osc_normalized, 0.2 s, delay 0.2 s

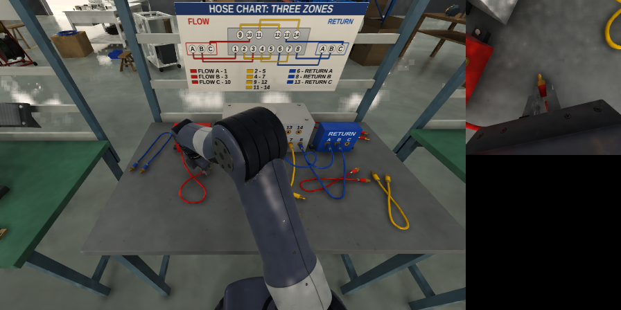R 526 265 18, 17 -16 -97, -66 -75 1, 15. Base. Head 0 44. Camera 23 154 585, 72 0 -69, 0 -100 0

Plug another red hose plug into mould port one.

[0.050, -0.124, 0.175, -0.043, -0.062, 0.202, 1.00, 0.000, 0.000, 0.000, 0.000, 0.000]
